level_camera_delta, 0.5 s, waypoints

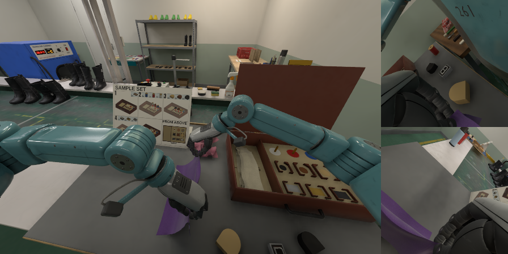R 35 369 322, 0 100 0, -98 0 20, 0, tips 16 45 122, 21 57 125, 4 61 124. L -6 367 127, 0 100 0, -98 0 20, 0, tips 16 -43 122, 20 -57 125, 4 -57 125. Base. Head 0 37. Camera 489, 0 60 80, 100 0 0

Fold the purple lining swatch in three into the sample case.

R501475505499499499500t501506498i499492497m500500500 L502476504t500493497i500508497m500503499 E500500
